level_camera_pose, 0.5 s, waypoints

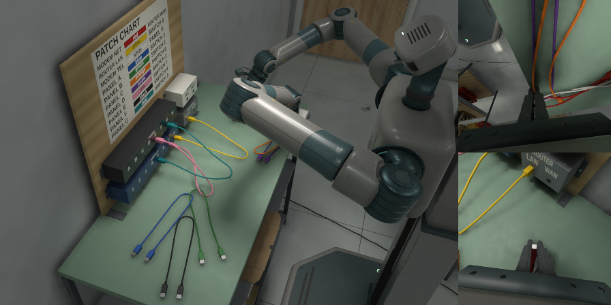R 44 1038 1362, -42 90 -10, -22 0 98, 14. L 271 1033 1280, 23 86 45, -88 -1 47, 4. Base. Camera 1054, 1 67 74, 100 -2 0
R511759590458590490478500598014 L568758570523586545412499547004 B500500500

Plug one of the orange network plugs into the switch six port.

R511759590458590491478500598000 L568758570524586545412500547000
